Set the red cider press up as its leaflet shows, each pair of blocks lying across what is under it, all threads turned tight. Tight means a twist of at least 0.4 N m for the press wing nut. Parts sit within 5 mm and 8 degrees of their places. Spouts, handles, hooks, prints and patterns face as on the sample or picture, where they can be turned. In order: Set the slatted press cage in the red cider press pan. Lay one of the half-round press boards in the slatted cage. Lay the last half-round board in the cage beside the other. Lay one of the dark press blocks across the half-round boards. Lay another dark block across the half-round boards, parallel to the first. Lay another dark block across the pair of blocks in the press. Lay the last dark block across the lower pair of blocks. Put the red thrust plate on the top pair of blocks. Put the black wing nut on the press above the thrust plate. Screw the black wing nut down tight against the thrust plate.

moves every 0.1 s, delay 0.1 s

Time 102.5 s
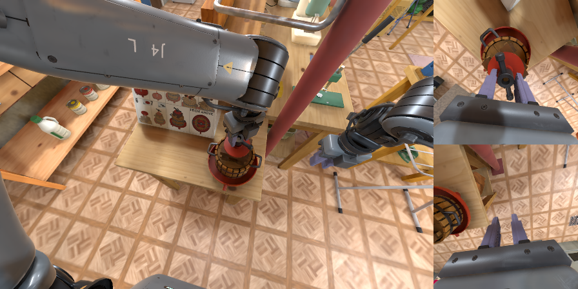C563 R583617290500600500597500477026e617528226 L517607305500600500590500545046e450509272

L499496500497500506540
L500494500495500511526
L501492500494500513500
L501492499494500513500
L504494490496498508500e522506494
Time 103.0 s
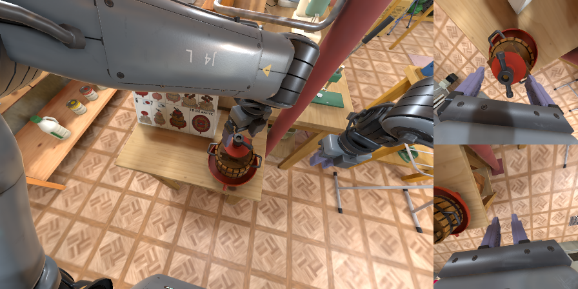C563 R583617290500600500597500477026e617528226 L517604305484598492588518544093e462510268

L506498480499496502500
L503500468500493500500
L498501459500492500500
L486500459500492500500
L473500466500492500500
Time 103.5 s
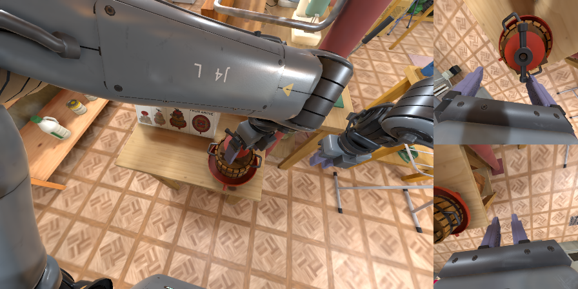C563 R583617290500600500597500477026e617528227 L518603290481598488582522552094e463510268

L464500481499491500500
L460501496499491500500e459497507
L463501511500491501500
L469500522500492501500
L479500531499492500500
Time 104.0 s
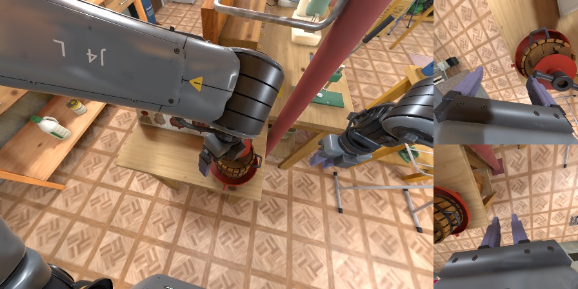C563 R583617290500600500597500477026e617528226 L499603286483597485572522565094e442508273

L487500536500491500500
L499500539500491500500
L512500539500492500500
L528501531500492500500
L539501520501491500500
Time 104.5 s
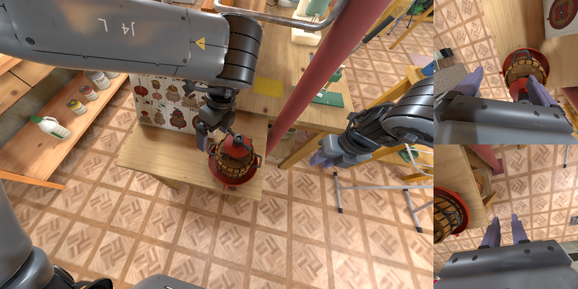C563 R583617290500600500597500477026e617528226 L498603306486597482561523576093e443511276

L545501505501491500500
L545500491501492500500e535509496
L541501478500492500500e525506495
L535501471500491500500
L525500463500491500500
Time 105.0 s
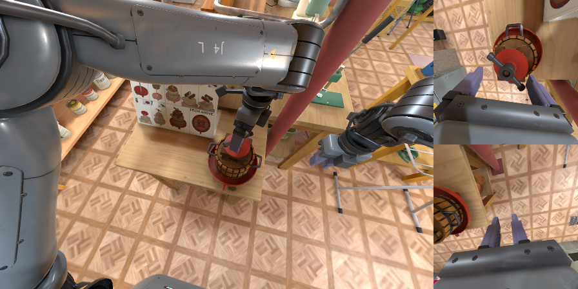C563 R583617290500600500597500477026e617528226 L521604303489597480547523585093e462517276

L515500458500492499500e492499504
L500500457500492499500e478497508
L485500460500492500500e468499512
L472500471499492500500e460501514
L464500484499491500500e456502513
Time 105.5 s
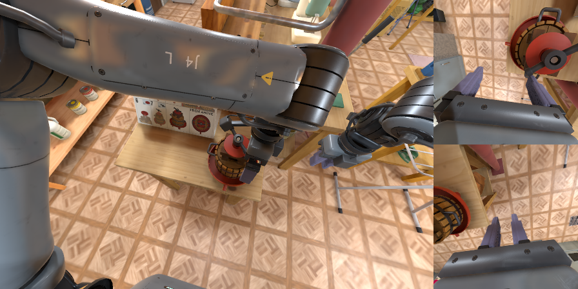C563 R583617290500600500597500477026e617528226 L522604281492598480533522592094e455518279

L462500499499491500500e457502510
L463501510499492500500
L468501520500492500500
L474501529500491501500
L486500537500491501500
